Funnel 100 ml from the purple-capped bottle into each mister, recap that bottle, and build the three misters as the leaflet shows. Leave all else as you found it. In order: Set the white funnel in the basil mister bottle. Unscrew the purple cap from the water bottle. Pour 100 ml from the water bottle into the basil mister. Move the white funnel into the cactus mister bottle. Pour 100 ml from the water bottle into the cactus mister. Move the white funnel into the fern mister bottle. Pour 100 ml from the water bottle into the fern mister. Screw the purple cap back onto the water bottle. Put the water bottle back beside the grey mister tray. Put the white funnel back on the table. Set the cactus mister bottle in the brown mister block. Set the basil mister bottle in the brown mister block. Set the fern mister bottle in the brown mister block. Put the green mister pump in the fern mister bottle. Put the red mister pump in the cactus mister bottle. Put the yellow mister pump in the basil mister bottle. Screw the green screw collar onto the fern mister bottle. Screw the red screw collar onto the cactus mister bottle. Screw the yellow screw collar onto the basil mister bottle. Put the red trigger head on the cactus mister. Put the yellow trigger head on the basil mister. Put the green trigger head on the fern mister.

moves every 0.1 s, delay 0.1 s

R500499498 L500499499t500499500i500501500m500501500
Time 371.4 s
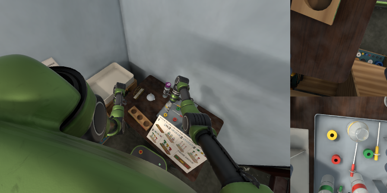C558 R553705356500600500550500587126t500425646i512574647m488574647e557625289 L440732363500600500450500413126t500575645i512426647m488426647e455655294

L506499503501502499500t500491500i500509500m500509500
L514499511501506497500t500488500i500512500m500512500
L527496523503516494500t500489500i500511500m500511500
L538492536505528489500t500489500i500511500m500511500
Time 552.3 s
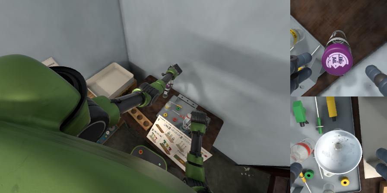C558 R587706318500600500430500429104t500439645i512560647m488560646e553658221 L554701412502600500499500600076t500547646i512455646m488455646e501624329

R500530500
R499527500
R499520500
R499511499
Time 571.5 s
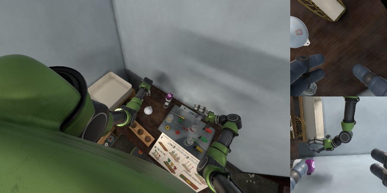C558 R585681331411502546495400496085t500449645i512551647m488550646e575652242 L506727401511599496491505599040t500529645i512472646m488473647e470649308

R520519487506476459500t500512500i500488500m500488500 L501478502495461474500
R520519487506473455500t500512500i500488500m500488500 L500474504495458472500
R519519486506472453500t500511500i500488500m500489500 L498470506495457471500
R518519486506471452500t500503500i500498500m500498500 L495467507495456470500
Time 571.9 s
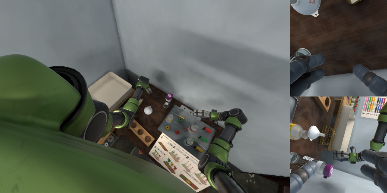C558 R592690326413544521452414481055t500464645i512536647m488535646e576650245 L507719402542591503451520585040t500529645i512472646m488473647e466652304

R518520485507471452500t500506499i500495499m500495499 L492463509495456470500
R518522485507471453500t500501500i500499500m500499500 L488461509495456471500
R518526484507472453500t500505500i500495500m500496500 L483459510495456471500
R517531484506472453500t500501500i500497500 L478457510495455471500
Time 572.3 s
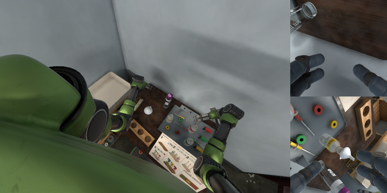C558 R598697322437578504428444459048t500467645i512533646m488532646e571652243 L505708405561577521429541557040t500529645i512472646m488473647e463653300

R516538484506472453500t500504500 L473456509495455471500
R515545484506473455500t500499500 L468455507495455471500
R511545487506478463500 L463455504495456471500
R506541491505484474500 L458454502494456472500
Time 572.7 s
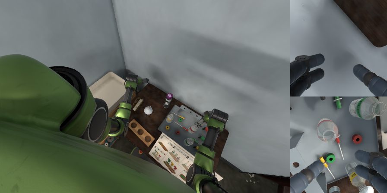C558 R605711317487599498427489432044t500469645i512531646m488530646e559657230 L496693409564556553429569513040t500529645i512472646m488473647e459655292

R502529495503491485500 L454455499494455472500
Rm500501500 L452457496493455472500
R500507499501498497500 L450460491493455472500
L447462486493455472500
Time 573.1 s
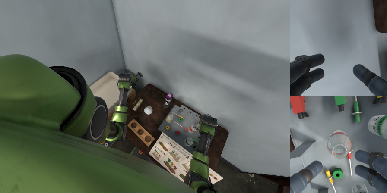C558 R606718316499600500432499426045t500468645i512531646m488530646e557657226 L483680410550544575451585482040t500529645i512472646m488473647e458656287

L446465481493455473500
L446467476492455473500
L447471470491455473500
L449474465491455473500
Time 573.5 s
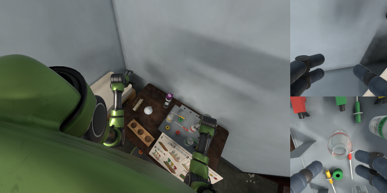C558 R606718316500600500433500426045t500468645i512531646m488531646e556657225 L463668403518541590499591459040t500529645i512472646m488473647e456657279

L452479458490455474500
L455482453490455474500
L459484447489455475500
L464486444489456476500
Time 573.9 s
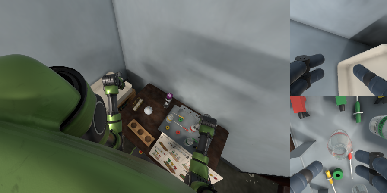C558 R606719316500600500433500426045t500468645i512531646m488531646e556657226 L448662389487550586544580460040t500529645i512472646m488473647e457658271

L472489449491463480500
L480492459493471484500
L489495474495482490500
L495497486
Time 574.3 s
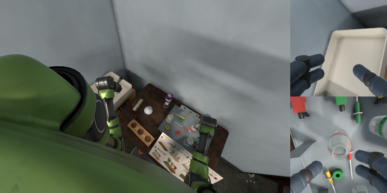C558 R606718316500600500433500426045t500468645i512531646m488531646e556657226 L440660376470560574569567473040t500529645i512472646m488473647e458657267

L498499494
hold
hold
hold
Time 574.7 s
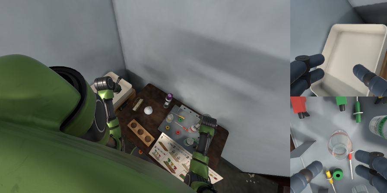C558 R606719316500600500433500426045t500468645i512531646m488531646e556657226 L439659374468563571572564475040t500529645i512472646m488473647e458657266

R500506498
R500513498
R500523498
R500529498
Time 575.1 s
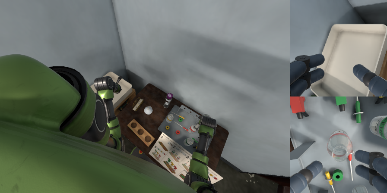C558 R606721316500600500433500426045t500468645i512531646m488531646e556657226 L439659374468563571572565475040t500529645i512472646m488473647e458657266

R500527498
R500520498
R500511498
hold
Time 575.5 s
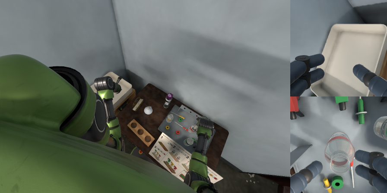C558 R606729316500600500433500426045t500468645i512531646m488531646e557657227 L439659374468563571572565475040t500529645i512472646m488473647e458657266

hold
Rt500504500i500496500m500496500
Ri500495500
Rt500504500m500496500
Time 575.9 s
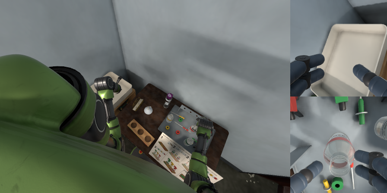C558 R607730316500600500433500426042t500470645i512529646m488529646e557657227 L439659374468563571572565475040t500529645i512472646m488473647e458657266

Rt500504500i500495500m500496500
Rt500504500i500496500m500496500
Rt500504500i500496500m500496500
Rt500504500i500496500m500496500
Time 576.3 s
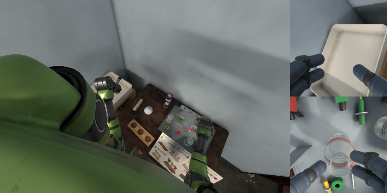C558 R606730316500600500433500426031t500475645i512523646m488524646e557657227 L439659374468563571572565475040t500529645i512472646m488473647e458657266

Rt500504500i500496500m500496500
Rt500504500i500496500m500496500
Rt500504500i500496500m500496500
Rt500504500i500496500m500496500
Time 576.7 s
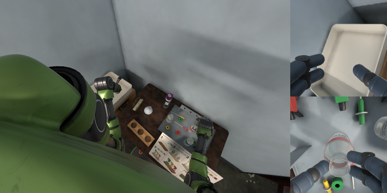C558 R606730316500600500433500426023t500480645i512519646m488520646e557657227 L439659374468563571572565475040t500529645i512472646m488473647e458657266

Rt500499500i500501500m500496500
Rt500503499i500497499m500498499
Rt500511496i500491497m500493498
Rt500519492i500485495m500488495
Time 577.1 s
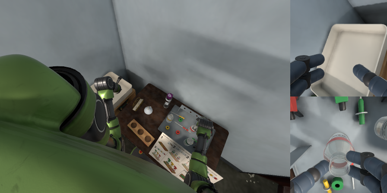C558 R606730316500600500433500426022t500480645i512519646m488518646e557657227 L439659374468563571572565475040t500529645i512472646m488473647e458657266

Rt500515494i500489496m500490496
R500498499i500488496m500490496
R500491499m500490497
R500482499
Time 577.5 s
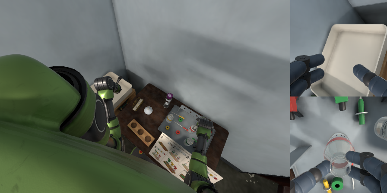C558 R606729316500600500433500426019t500482644i512518646m488518646e557657226 L439659374468563571572565475040t500529645i512472646m488473647e458657266

R500476499t500513495
R500474499
R499480499t500515494i500486495m500487495
Rt500517493i500484494m500486495
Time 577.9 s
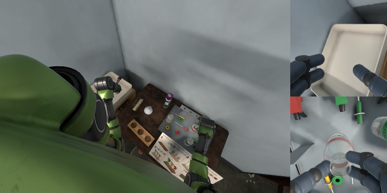C558 R607723316500600500433500426019t500482644i512518646m488518646e556657226 L439659374468563571572565475040t500529645i512472646m488473647e458657266

Rt500519492i500483493m500485494
hold
hold
hold
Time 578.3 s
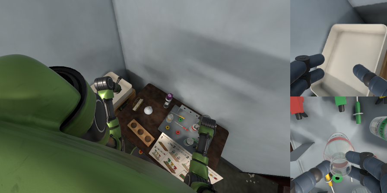C558 R606721316500600500433500426018t500483644i512518646m488517646e556657225 L439659374468563571572565475040t500529645i512472646m488473647e458657266

hold
R499493501
R495487503500498500500
R483480509499494500500
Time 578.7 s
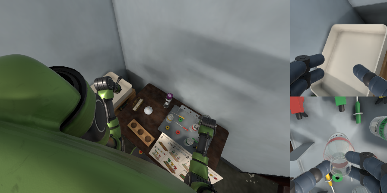C558 R606720316500600500433500426018t500483644i512518646m488517646e556657225 L439659374468563571572565475040t500529645i512472646m488473647e458657266

R467477513498490501500
R450480516496486501500
R437485517496483501500
R429491514496482501500
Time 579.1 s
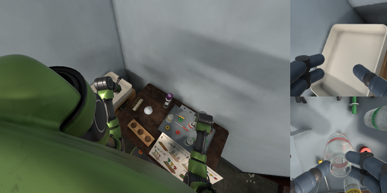C558 R596714320500600498441498419018t500483644i512518646m488517646e556657226 L439659374468563571572565475040t500529645i512472646m488473647e458657266

R426496511496481501500
R424498507496481502500
R423500503497481501500
R423500499497481501500
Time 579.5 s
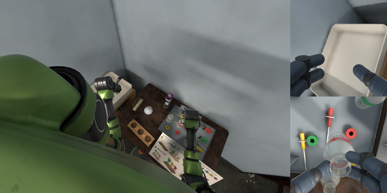C558 R570713324500600492461493408018t500483644i512518646m488517646e553657226 L439659374468563571572565475040t500529645i512472646m488473647e458657266

R423500494498481501500
R423499490498481501500
R424498485499481501500
R425497481500480501500
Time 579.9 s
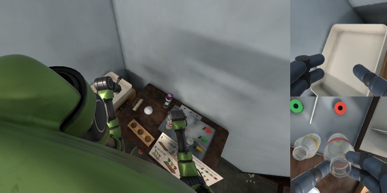C558 R549713322502600491479491403018t500483644i512518646m488517646e552657224 L439659374468563571572565475040t500529645i512472646m488473647e458657266

R427496476500480502500
R429494470501479502500
R431493465501479502500
R435494458502479503500
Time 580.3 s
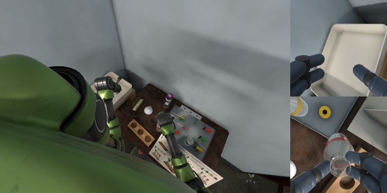C558 R526712315504600492501492400018t500483644i512518646m488517646e552658221 L440659374468563571572565475040t500529645i512472646m488473647e458657266

R441496454503480503500
R454503454503481503500
R466511459503484503500
R480517469502488503500
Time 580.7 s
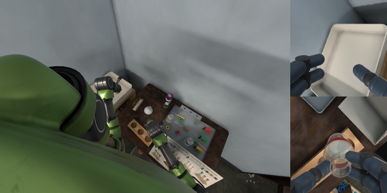C558 R508711302503600496522495403018t500483644i512518646m488517646e555658214 L440659374468563571572565475040t500529645i512472646m488473647e458657266

R491519480
R497514489500496502500
hold
hold
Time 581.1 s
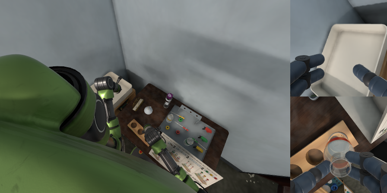C558 R504717296501600497531497405018t500483644i512518646m488517646e558657210 L440659374468563571572565475040t500529645i512472646m488473647e458657266

hold
hold
hold
Rt500518493m500485494
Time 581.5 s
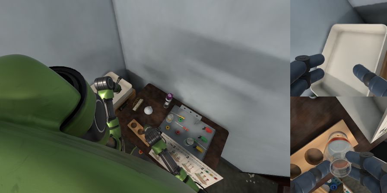C558 R505717295501600497531496405018t500483644i512518646m488517646e559657210 L440659374468563571572565475040t500529645i512472646m488473647e458657266

hold
R501499499
hold
hold
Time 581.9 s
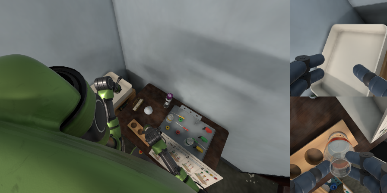C558 R505717295501600497531496405018t500482644i512518646m488517646e559657210 L440659374468563571572565475040t500529645i512472646m488473647e458657266

hold
R500504499
R500509499
R499514499
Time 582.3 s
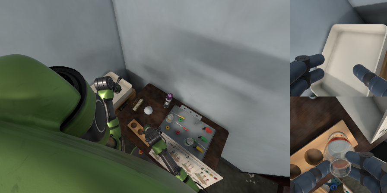C558 R505718296501600497531497405018t500482644i512518646m488517646e559657210 L440659374468563571572565475040t500529645i512472646m488473647e458657266

R499516498
R499514498
R500511498
R500506499
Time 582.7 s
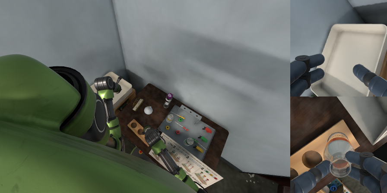C558 R504722295501600496531496405018t500482644i512518646m488517646e558657210 L440659374468563571572565475040t500529645i512472646m488473647e458657266

hold
hold
hold
hold
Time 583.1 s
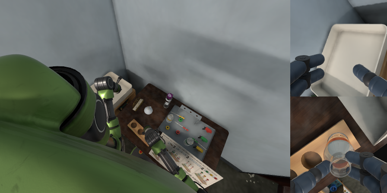C558 R504724295501600497531497405018t500482644i512518646m488517646e558657210 L440659374468563571572565475040t500529645i512472646m488473647e458657266

R500506499
R500512499
R500515499
R500513499t500513495i500487495m500488496
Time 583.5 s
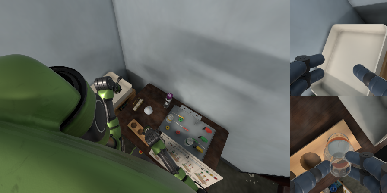C558 R504726295501600496531496405018t500482644i512518646m488517646e558657210 L440659374468563571572565475040t500529645i512472646m488473647e458657266

Rt500505499i500495499m500496499
Rt500499500i500501500m500501500
Rt500498500i500502500m500502500
Rt500497500i500503500m500503500
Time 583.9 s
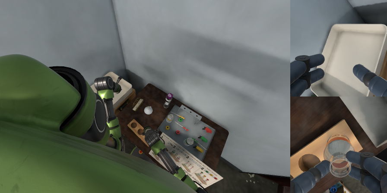C558 R504728295501600497531497405021t500481645i512519647m488519646e558657211 L440659374468563571572565475040t500529645i512472646m488473647e458657266

Rt500496500i500504500m500504500
Rt500492500i500508500m500509500
Rm500509500
R500500499m500505500
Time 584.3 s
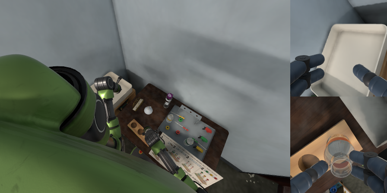C558 R504728295501600497531496405036t500474645i512526646m488526646e558657211 L440659374468563571572565475040t500529645i512472646m488473647e458657266

Ri500502500
Rt500499500
hold
hold
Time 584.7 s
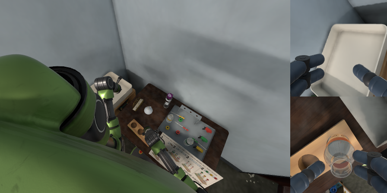C558 R504729295501600497531497405039t500472645i512528646m488528646e558657211 L440659374468563571572565475040t500529645i512472646m488473647e458657266

R500493499
R500486500t500497500i500503500m500502500
R501474501500501500500
R503465503500502499500i500502500
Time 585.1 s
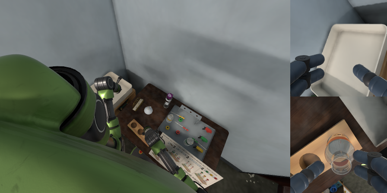C558 R504725296501600497531497405043t500470645i512530647m488529646e558657210 L440659374468563571572565475040t500529645i512472646m488473647e458657266

R511463511500507500500
R521467522499513500500t500499501
R536479537499521500500
R549490550499527500500
